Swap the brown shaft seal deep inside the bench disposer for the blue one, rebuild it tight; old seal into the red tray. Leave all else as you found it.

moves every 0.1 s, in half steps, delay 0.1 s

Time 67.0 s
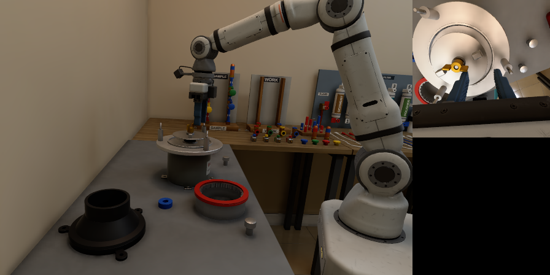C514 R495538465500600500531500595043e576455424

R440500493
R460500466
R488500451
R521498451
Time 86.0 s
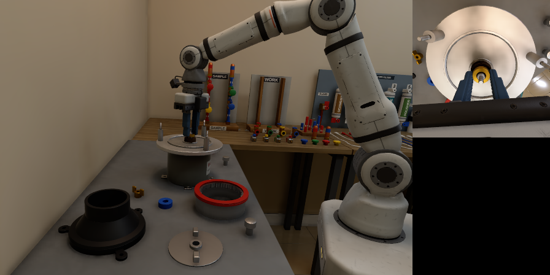C514 R489545455500600500563500578029e571457422

R510428492
R523450480
R534494472
R537542470
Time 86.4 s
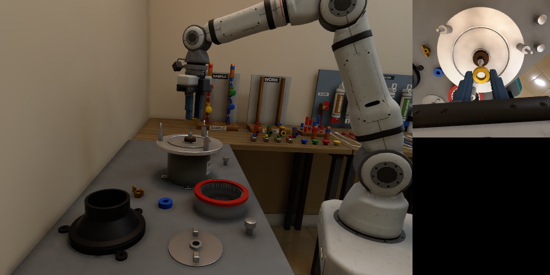C514 R493531452499600500563500578029e578453419

R529572476
R513574487
R505560496
R500544500
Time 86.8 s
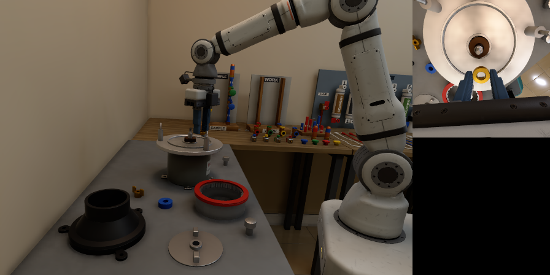C514 R498544448500600500563500578029e579453418

R500528500
R500518500
R500510500
hold
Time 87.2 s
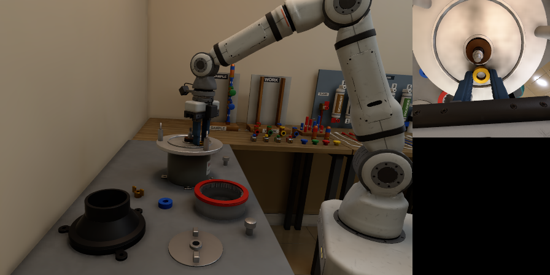C514 R498551448500600500563500578029e577454419

hold
R500506500500500500518
R500504500
hold
R499498502
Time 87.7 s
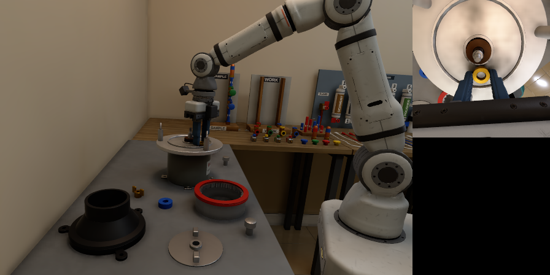C514 R498551448500600500563500578037e577454419

R498488503
R493482507
R479486517
R469494525
